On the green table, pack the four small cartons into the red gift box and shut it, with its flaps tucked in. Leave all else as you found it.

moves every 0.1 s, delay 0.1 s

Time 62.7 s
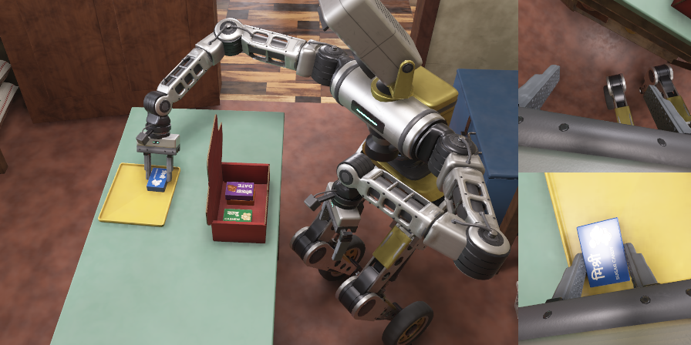C545 R426794537495591458401500513049e477724611 L538767462483599497484500599110e601720417

R503467502501502500500
R509459504501504499500e507483511
R519452509501508498500e513480520
R529450514502512497500
R536451518503515497500
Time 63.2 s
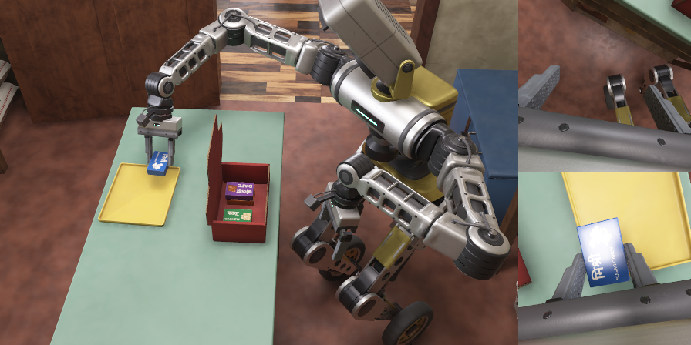C545 R431774540492591460402501522049e482716619 L538767462483599497484500599110e601720417

R539453518503516497500
R542456518503516497500
R544458518504516497500
R547461517504517498500
R550464514504519498500
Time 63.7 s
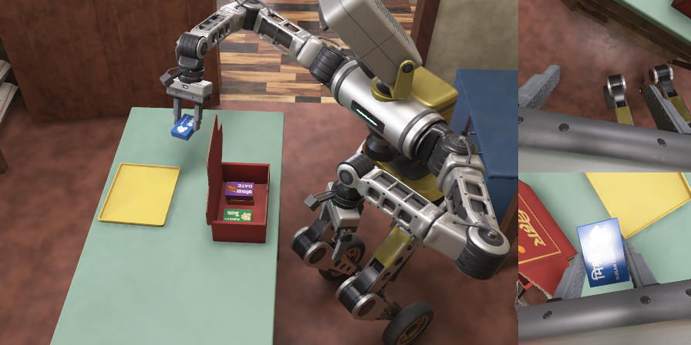C545 R453750549485594469413503550049e491715631 L538767462483599497484500599110e601720417

R553470507504520498500e507487503
R553478500504521498500e504478496
R548490489504522499500
R542502477504522500500
R534514464503523500500
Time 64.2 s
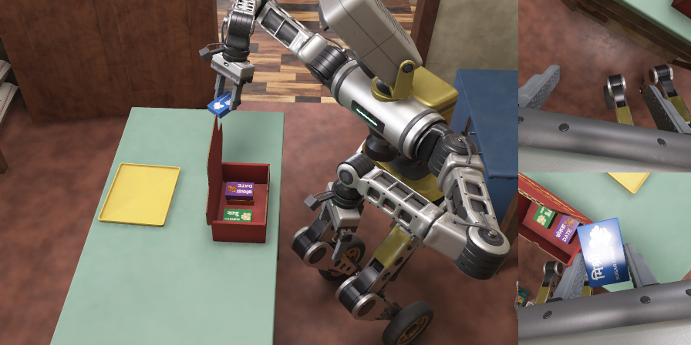C545 R479738549477596482438500579049e492703626 L538767462483599497484500599110e601720417

R525524455502523501500
R514531450501522502500e488462433
R505535447499521503500e490471427
R497537447498520504500e492483426
R492538448497519505500
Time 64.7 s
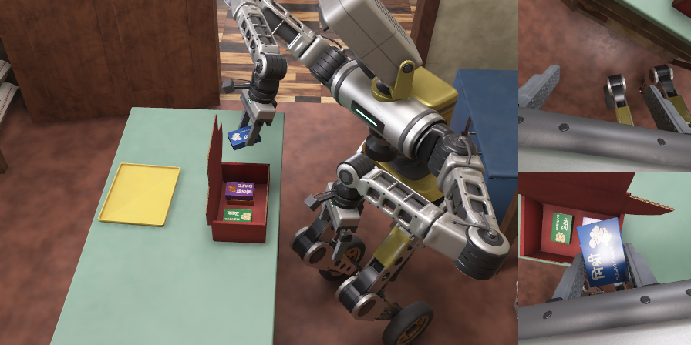C545 R488752525468594496475496597049e486686591 L538767462483599497484500599110e601720417

R488538450497518505500
R488535454497517505500
R490528463497513505500
R494520474497509504500
R497511486
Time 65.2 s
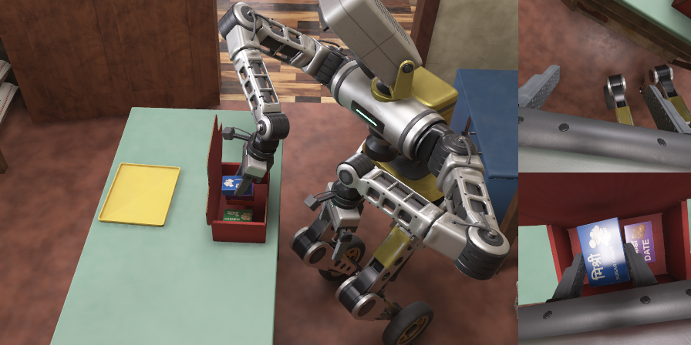C545 R483769502459591503504499600049e486690562 L538767462483599497484500599110e601720417

hold
hold
hold
R500509500
R501519500e499506492
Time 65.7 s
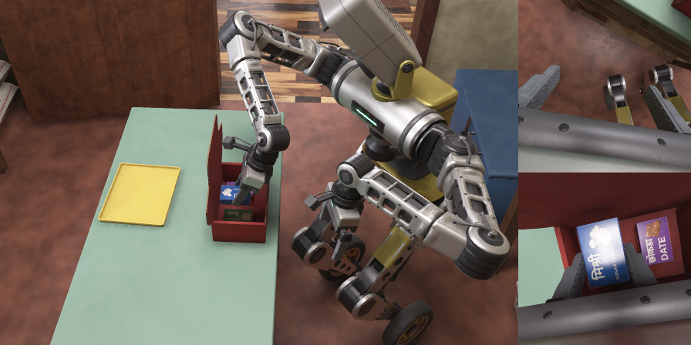C545 R482771500458591503506500600049e486691561 L538767462483599497484500599110e601720417

R501526501
R501527500
R501527500
R500524500
R500518500
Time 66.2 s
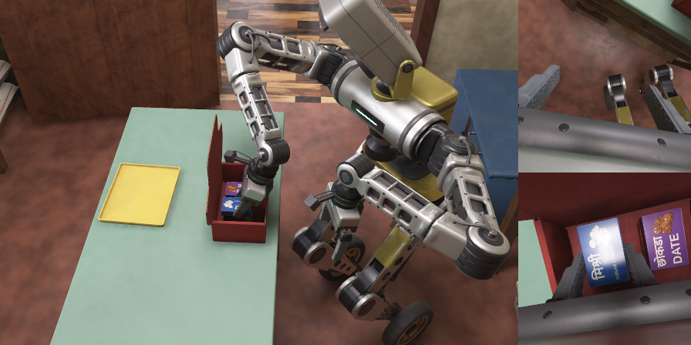C545 R482785500458591503506500600049e484697556 L538767462483599497484500599110e601720417

R500511500
R500505500
R500501500500501500513
hold
hold
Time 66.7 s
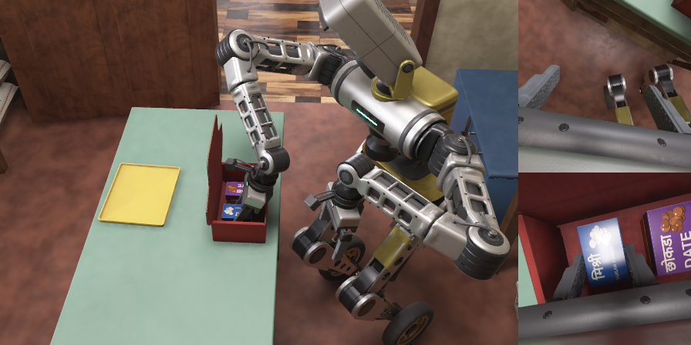C545 R482789500458591503507500600049e484699554 L538767462483599497484500599110e601720417

hold
hold
hold
hold
hold
R500492500
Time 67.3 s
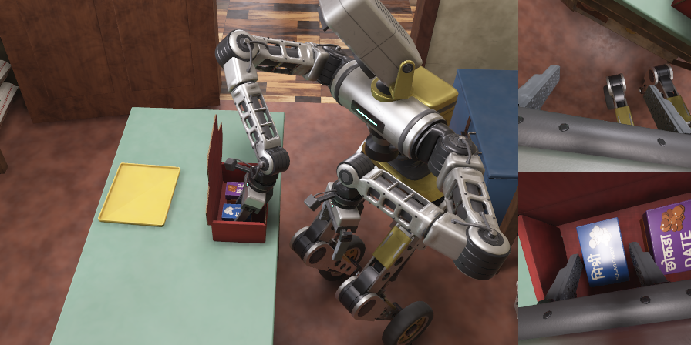C545 R482789500458591503507500600062e483699555 L538767462483599497484500599110e601720417

R500483500e504488505
R500475500
R501470500
R504466500
R507466500
